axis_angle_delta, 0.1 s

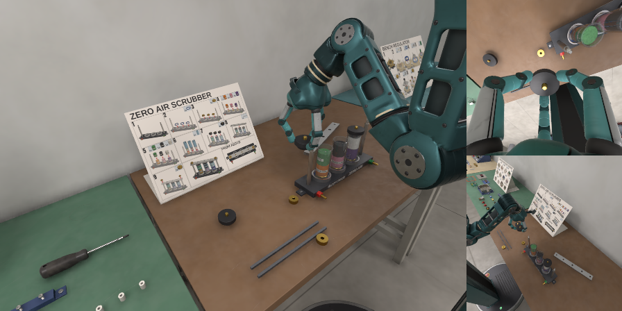R 322 -13 1016, 0 1 -100, -81 -59 -1, 45, tips 0 -30 152, 27 16 152, -27 16 152. Base. Camera -55 435 1336, 72 -44 -53, -56 -83 -8

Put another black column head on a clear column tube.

position: 1.2 -6.2 0.5; rotation: -0.06 0.02 -1.00 12.1; gripper: 3.1; thumb: 0.0 1.0 -0.3; index: -1.3 -0.7 -0.5; middle: 1.3 -0.7 -0.5
base: 0.0 0.0 0.0
